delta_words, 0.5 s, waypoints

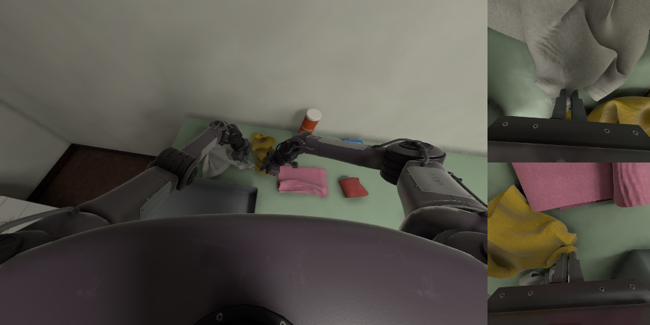R 96 748 354, -39 92 6, -10 2 -99, 3. L 14 762 413, 29 95 -11, 38 -1 92, 7. Base. Head 0 62. Camera 783, 0 88 47, 100 0 0

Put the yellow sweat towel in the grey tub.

R up 13 away 5 tipnear 1 cw 1 tipright 1 close 2 L left 10 up 17 near 5 tipnear 1 ccw 4 close 6
